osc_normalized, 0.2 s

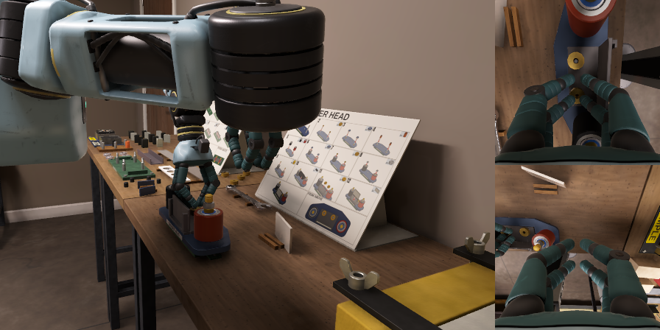R 363 -198 205, 0 0 -100, 5 -100 0, 6, tips 19 -11 131, 19 11 131, -19 11 131, -19 -11 131. L 345 18 74, -2 -29 -96, -100 4 1, 7, tips 19 12 131, 19 -11 131, -19 -11 131, -19 11 131. Base. Camera 62 -745 334, 46 86 -21, 88 -47 3

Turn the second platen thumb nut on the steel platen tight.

[0.002, 0.002, -0.001, 0.000, 0.000, 0.000, 0.88, 0.000, 0.000, 0.000, 0.000, 0.000, 0.000, 0.000, 0.000, 0.000, 0.000, 0.000, 0.000, 0.004, 0.003, 0.042, 0.001, 0.005, -0.033, 0.87, 0.000, 0.000, 0.000, 0.000, 0.000, 0.000, 0.000, 0.000, 0.000, 0.000, 0.000, 0.000, 0.000, 0.000, 0.000]
